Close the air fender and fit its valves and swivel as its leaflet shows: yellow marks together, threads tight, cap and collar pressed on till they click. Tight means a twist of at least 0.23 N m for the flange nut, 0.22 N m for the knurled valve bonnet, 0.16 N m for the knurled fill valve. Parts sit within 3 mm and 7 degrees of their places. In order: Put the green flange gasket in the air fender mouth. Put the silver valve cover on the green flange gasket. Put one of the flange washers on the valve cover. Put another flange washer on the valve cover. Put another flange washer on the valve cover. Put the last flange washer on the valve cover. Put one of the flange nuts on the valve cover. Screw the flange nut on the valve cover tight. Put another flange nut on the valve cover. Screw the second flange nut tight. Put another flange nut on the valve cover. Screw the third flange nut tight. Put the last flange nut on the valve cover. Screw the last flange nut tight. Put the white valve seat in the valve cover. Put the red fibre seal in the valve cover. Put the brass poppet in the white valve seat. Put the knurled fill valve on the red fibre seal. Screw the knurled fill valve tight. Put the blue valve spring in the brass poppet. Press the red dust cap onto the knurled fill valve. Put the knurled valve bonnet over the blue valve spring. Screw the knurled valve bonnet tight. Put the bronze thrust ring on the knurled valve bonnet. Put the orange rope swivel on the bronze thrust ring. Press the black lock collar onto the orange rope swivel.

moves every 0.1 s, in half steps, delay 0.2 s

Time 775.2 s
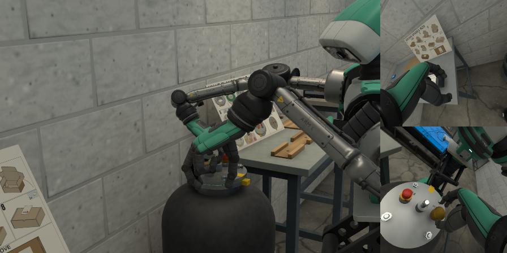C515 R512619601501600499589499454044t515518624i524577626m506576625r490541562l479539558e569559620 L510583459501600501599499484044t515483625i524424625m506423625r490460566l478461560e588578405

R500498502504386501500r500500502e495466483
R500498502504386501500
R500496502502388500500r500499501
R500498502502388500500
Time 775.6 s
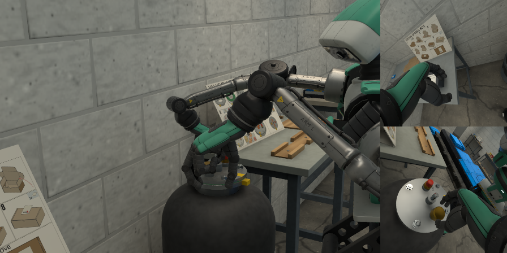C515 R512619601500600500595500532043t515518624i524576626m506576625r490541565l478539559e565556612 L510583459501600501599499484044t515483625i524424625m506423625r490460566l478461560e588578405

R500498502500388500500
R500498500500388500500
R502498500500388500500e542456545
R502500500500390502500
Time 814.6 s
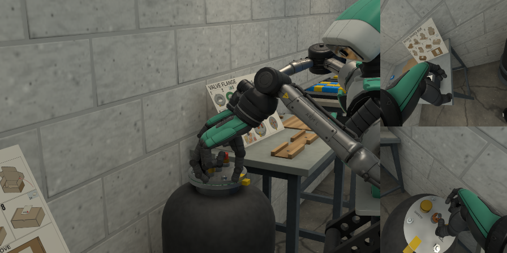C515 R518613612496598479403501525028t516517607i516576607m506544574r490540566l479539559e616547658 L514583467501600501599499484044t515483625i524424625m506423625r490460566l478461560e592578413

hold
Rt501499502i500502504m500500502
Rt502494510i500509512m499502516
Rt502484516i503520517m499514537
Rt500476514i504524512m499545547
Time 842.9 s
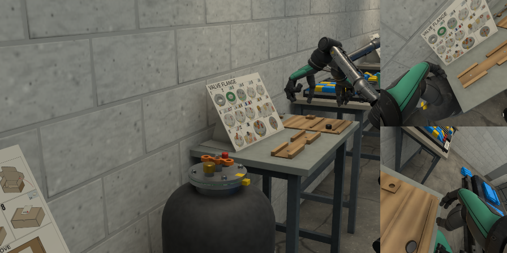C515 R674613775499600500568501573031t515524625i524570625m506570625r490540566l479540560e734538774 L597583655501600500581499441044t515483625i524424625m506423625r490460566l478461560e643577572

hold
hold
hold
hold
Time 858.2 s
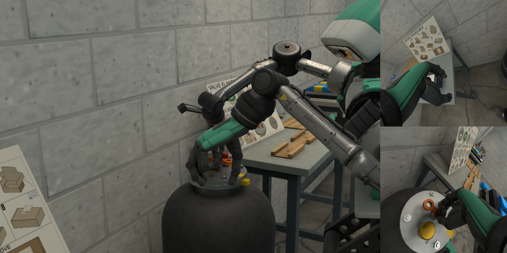C515 R518618612499600500533501595022t513527624i523563626m505565625r490543556l478542551e579543629 L512583463501600501599499484044t515483625i524424625m506423625r490460566l478461560e591578409

Rt500491500i500508500m501508500r500499502l501498502
Rt501493500i501510500r500498506l501498503
Ri501508501m501505501l500498506
Rt501499500i501502500m501500500l500499505
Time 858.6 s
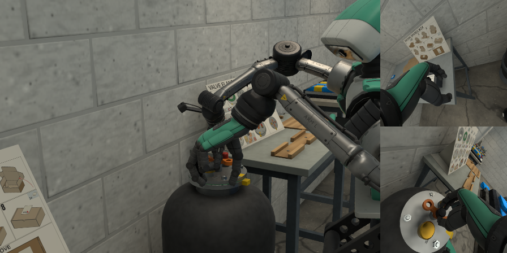C515 R518617612499600500533501595029t513524624i522567625m504569624r490542557l478541552e579542629 L513583462501600501599499484044t515483625i524424625m506423625r490460566l478461560e591578409

Rm501499500r500500502
Rr500500502
Ri500499500r500500502l501500502
Rr500500502
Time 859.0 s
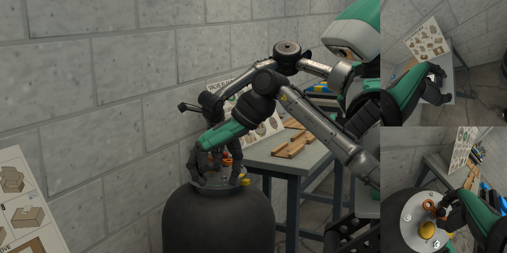C515 R518617612499600499533501595039t514520624i523574625m506573625r490541563l478539558e579542629 L513583462501600501599499484044t515483625i524424625m506423625r490460566l478461560e591578409

Rt501501500r500500502
hold
R500492500
R500478500
R512464502500494500500
R530454504500484500500
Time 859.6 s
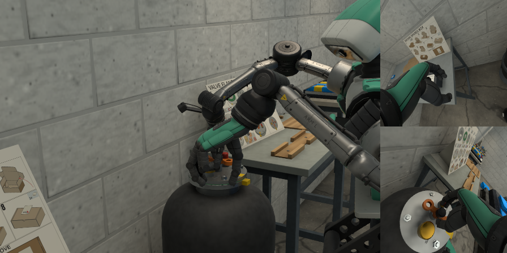C515 R518617612499600500533501595038t515520624i523573625m506573625r490541565l479539559e579542629 L513583462501600501599499484044t515483625i524424625m506423625r490460566l478461560e591578409

R551448508500472500500
R573446512500460500500
R585450513500452500500e595462558
R587452513500452498500e599474554
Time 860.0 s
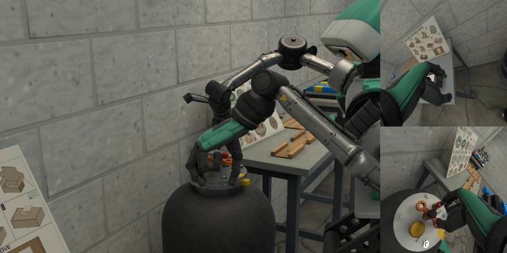C515 R524608613499600499522501597038t515520624i523573625m506573625r490541566l479539559e585537634 L512583462501600501599499484044t515483625i524424625m506423625r490460566l478461560e591578409

R573460511500460498500
R556468507500470498500
R534480505500480498500
hold
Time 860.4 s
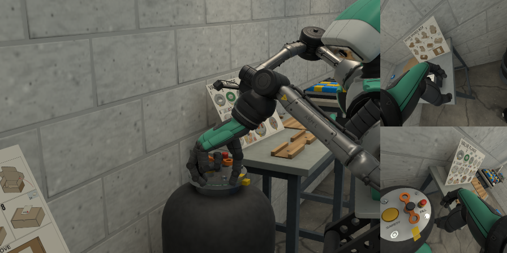C515 R541598615499600499490500599038t515520624i523573625m506573625r490541566l479539559e605532645 L513583462501600501599499484044t515483625i524424625m506423625r490460566l478461560e591578409

hold
hold
hold
hold
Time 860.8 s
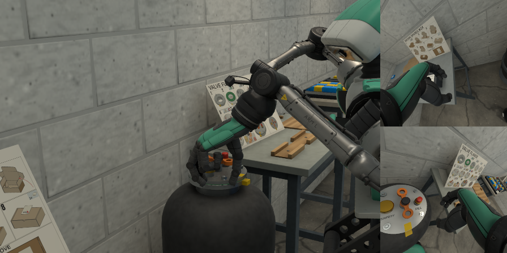C515 R545596616499600500481500598038t515520624i523573625m506573625r490541566l479539559e611532648 L513583462501600501599499484044t515483625i524424625m506423625r490460566l478461560e591578409

hold
hold
hold
hold
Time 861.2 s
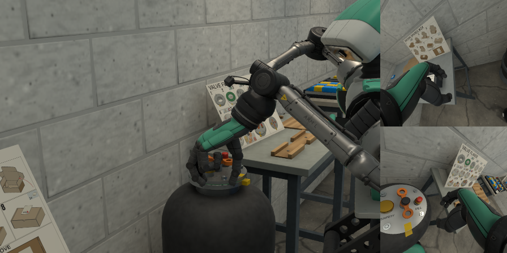C515 R545596616500600500481500598038t515520624i523573625m506573625r490541566l479539559e611532648 L513583462501600501599499484044t515483625i524424625m506423625r490460566l478461560e591578409

hold
hold
hold
hold
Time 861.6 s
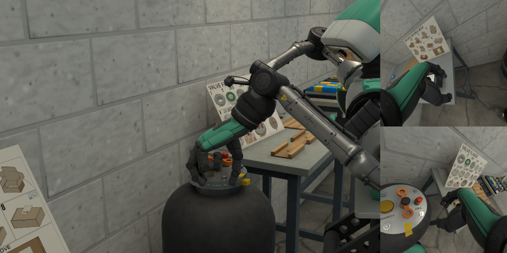C515 R545596616500600500481500598038t515520624i523573625m506573625r490541566l479539559e611532648 L513583462501600501599499484044t515483625i524424625m506423625r490460566l478461560e591578409

done
